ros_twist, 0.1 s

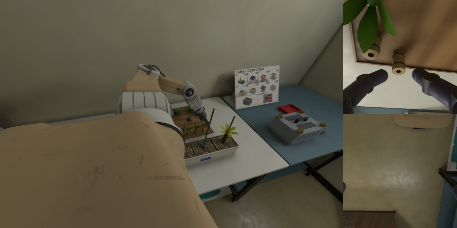R 366 -181 307, 0 0 -100, 0 100 0, 126, tips 0 -74 146, 0 74 147. L 376 601 55, 47 14 -87, -29 96 0, 29, tips 0 23 146, 0 -22 147. Base. Head 77 40. Camera 39 85 616, 17 74 -65, 97 -23 0

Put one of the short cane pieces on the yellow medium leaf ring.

right_twist: {linear: {x: 0.000, y: 0.000, z: 0.000}, angular: {x: 0.00, y: 0.00, z: 0.00}}
right_gripper: {position: 0.126}
right_thumb: {thumb_x: 0.000, thumb_y: 0.000, thumb_z: 0.000}
right_index: {index_x: 0.000, index_y: 0.000, index_z: 0.000}
left_twist: {linear: {x: 0.022, y: 0.002, z: -0.066}, angular: {x: 0.00, y: 0.00, z: 0.00}}
left_gripper: {position: 0.023}
left_thumb: {thumb_x: 0.000, thumb_y: 0.039, thumb_z: 0.010}
left_index: {index_x: 0.000, index_y: -0.059, index_z: 0.020}
cmd_vel: {linear: {x: 0.000, y: 0.000}, angular: {z: 0.00}}
head: {pan: 0.00, tilt: 0.00}
